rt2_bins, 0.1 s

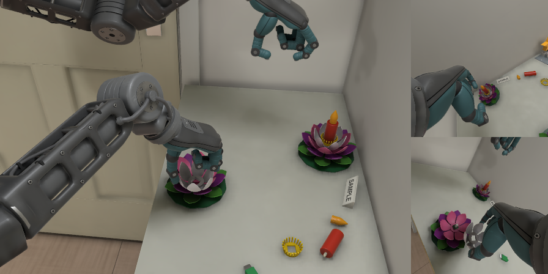R 561 -23 103, 0 -1 -100, 88 48 0, 44, tips 15 6 125, 15 85 125, 6 44 66, -10 41 59. L 703 146 245, 0 -6 -100, -100 -1 0, 25, tips 16 -19 107, 16 -75 107, 6 -43 74, -10 -40 66. Base. Camera 639 -572 647, -9 76 -64, 99 11 0

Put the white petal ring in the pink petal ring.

0 126 137 128 128 128 149 178 128 128 128 128 128 128 128 128 128 128 128 128 128 128 128 128 128 128 189 128 128 128 128 128 128 128 128 128 128 128 128 128 128 128
